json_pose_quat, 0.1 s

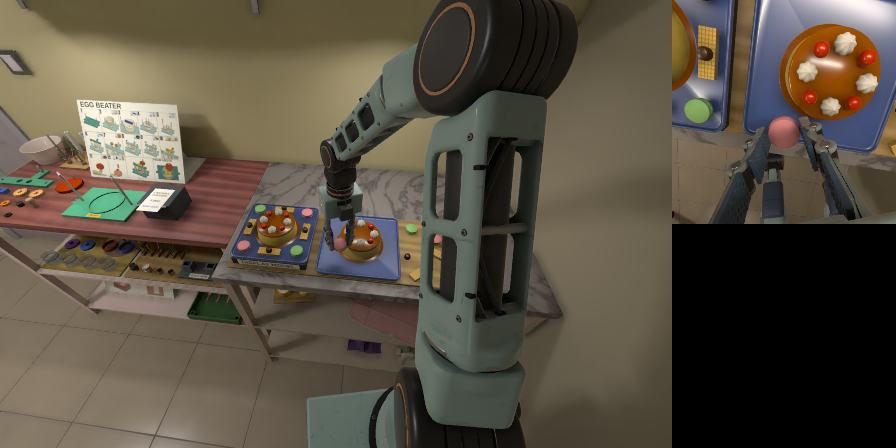R 484 67 113, -1 0 -100, 22 -98 0, 40. Base. Camera 0 127 695, 69 -7 -72, -10 -99 0
{"arm": {"position": [0.484, 0.067, 0.113], "rotation": [0.002, 0.994, 0.110, -0.005], "gripper": 0.040}, "base": [0.000, 0.000, 0.000]}

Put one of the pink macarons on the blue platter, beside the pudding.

{"arm": {"position": [0.480, 0.094, 0.080], "rotation": [0.002, 0.997, 0.075, -0.005]}}
